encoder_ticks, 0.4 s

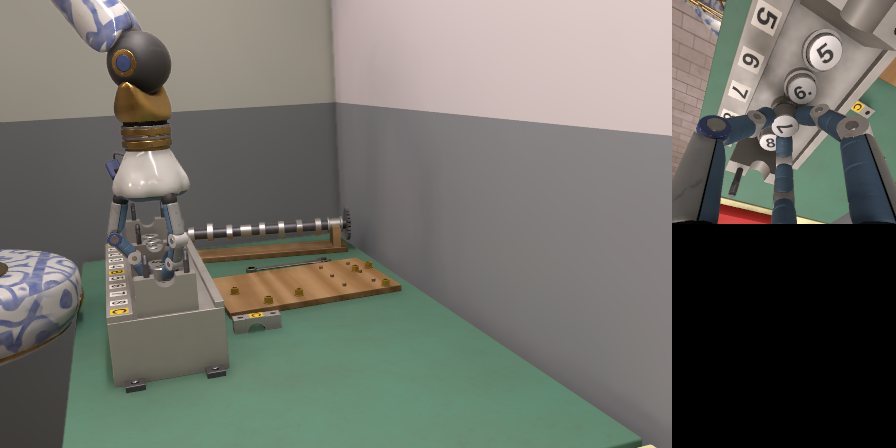R joints 9 8 -20 132 4 40 -30, 340 -148 119, 0 0 -100, 100 -4 0, 22, tips 0 -18 146, 17 11 146, -16 10 146. Torso joints 458. Base. Camera 306 -1027 353, 29 93 -22, 95 -30 -4
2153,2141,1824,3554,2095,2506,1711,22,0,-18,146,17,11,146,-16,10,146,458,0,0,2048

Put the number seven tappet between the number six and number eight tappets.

2154,2144,1824,3555,2097,2501,1709,21,0,-19,146,18,10,146,-18,10,146,458,0,0,2048
